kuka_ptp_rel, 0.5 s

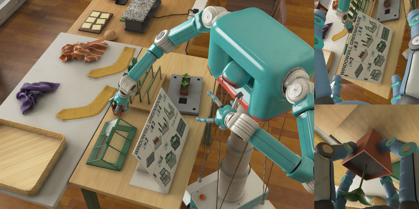R joints 28 43 -45 64 35 -57 -20, 494 -467 54, 27 -23 -93, 68 73 1, 42, tips 0 -27 123, 30 0 123, 0 29 123, -29 0 123. L joints 39 67 -20 129 -56 64 -118, 314 145 518, -11 -85 -51, -99 5 13, 126, tips 0 73 123, 73 0 123, 0 -73 123, -73 0 123. Torso joints 663. Base. Camera 920 878 1564, -30 -61 -73, -88 48 -3

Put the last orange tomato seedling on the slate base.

R: PTP_REL {A1 0.02, A2 9.54, A3 5.48, A4 21.69, A5 2.96, A6 -20.97, A7 16.12}
R: GRIP(27.8)
L: PTP_REL {A1 -0.15, A2 -0.05, A3 -0.09, A4 0.01, A5 -0.13, A6 -0.06, A7 -0.12}
SET_torso({t1 1.2})
